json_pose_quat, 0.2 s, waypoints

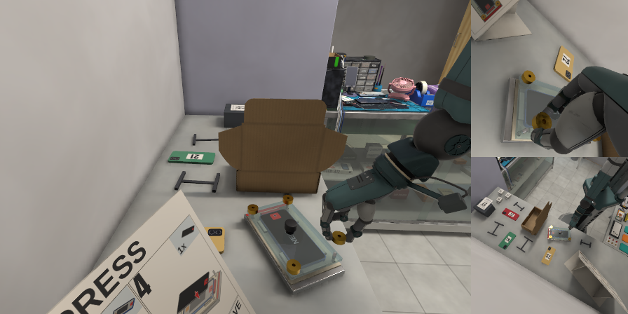R 389 241 88, 0 0 -100, 83 56 0, 10, tips 15 29 124, 16 63 125, 6 45 63. Base. Camera 291 636 452, 59 -64 -49, -73 -68 1
{"arm": {"position": [0.389, 0.241, 0.088], "rotation": [0.000, -0.468, -0.884, 0.002], "gripper": 0.010, "thumb": [0.015, 0.029, 0.124], "index": [0.016, 0.063, 0.125], "middle": [0.006, 0.045, 0.063]}, "base": [0.000, 0.000, 0.000]}

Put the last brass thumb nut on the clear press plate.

{"arm": {"position": [0.389, 0.240, 0.084], "rotation": [0.001, -0.467, -0.884, 0.001], "gripper": 0.000, "thumb": [0.016, 0.041, 0.121], "index": [0.017, 0.051, 0.122], "middle": [0.006, 0.044, 0.064]}}
